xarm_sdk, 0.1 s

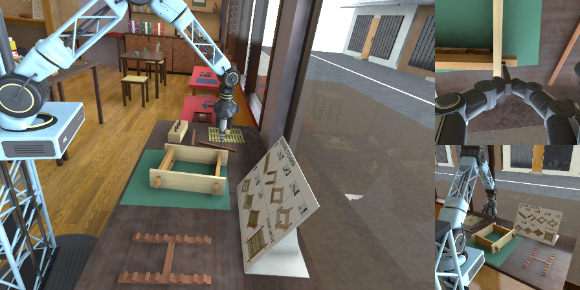R 785 143 161, 2 7 -100, 29 95 7, 2, tips 0 -14 175, 30 96 176, 0 11 177, -30 94 176. Camera 479 -937 663, 23 86 -45, 97 -21 9
arm.set_servo_cartesian([784.7, 143.1, 161.4, 175.8, 0.2, 163.1])
arm.set_gripper_position(10)
arm.move_thumb(0.0, -13.7, 174.6)
arm.move_index(30.3, 95.7, 175.7)
arm.move_middle(0.0, 11.4, 177.2)
arm.move_ring(-30.3, 94.5, 176.1)

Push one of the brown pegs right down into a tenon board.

arm.set_servo_cartesian([784.5, 142.3, 146.2, 175.8, 0.7, 163.1])
arm.set_gripper_position(0)
arm.move_thumb(0.0, 6.6, 164.1)
arm.move_index(30.3, 95.5, 175.8)
arm.move_middle(0.0, -21.4, 158.2)
arm.move_ring(-30.3, 94.3, 176.8)
